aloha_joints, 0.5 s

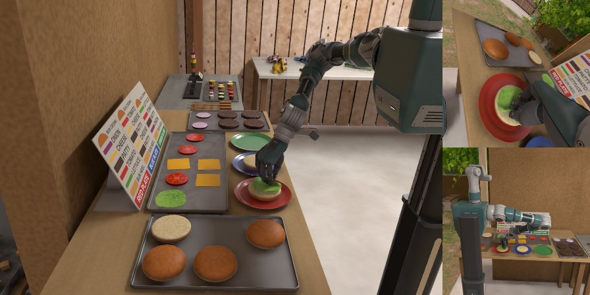R joints 41 75 -89 128 22 -31 40, 340 -168 44, 1 0 -100, 74 67 0, 0, tips 15 37 126, 22 51 126, 4 50 127, -12 47 122, -27 49 109. Torso joints 835. Base. Camera 513 822 639, -1 -90 -43, -100 0 2
[0.720, 1.310, -1.561, 2.238, 0.384, -0.545, 0.694, 0.00, 0.015, 0.037, 0.126, 0.022, 0.051, 0.126, 0.004, 0.050, 0.127, -0.012, 0.047, 0.122, -0.027, 0.049, 0.109, 0.835, 0.000, 0.000, 0.000]

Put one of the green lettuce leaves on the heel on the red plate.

[0.733, 1.320, -1.558, 2.254, 0.407, -0.555, 0.681, 0.44, 0.015, 0.015, 0.124, 0.021, 0.077, 0.126, 0.004, 0.076, 0.126, -0.013, 0.075, 0.122, -0.028, 0.078, 0.110, 0.835, 0.000, 0.000, 0.000]
